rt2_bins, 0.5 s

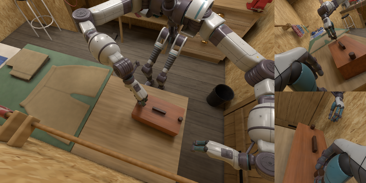R 672 172 942, 0 0 -100, 24 97 0, 17, tips 21 38 153, 33 75 154, 8 76 154. L 728 590 978, 7 -25 -97, -31 92 -26, 35, tips 21 -30 154, 30 -85 155, 6 -86 155. Camera 974 356 1690, -40 -27 -88, -59 81 2

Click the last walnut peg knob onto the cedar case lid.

0 128 128 123 128 128 128 249 128 128 128 128 128 128 128 128 128 128 128 128 128 128 128 180 128 128 128 128 128 128 128 128 128
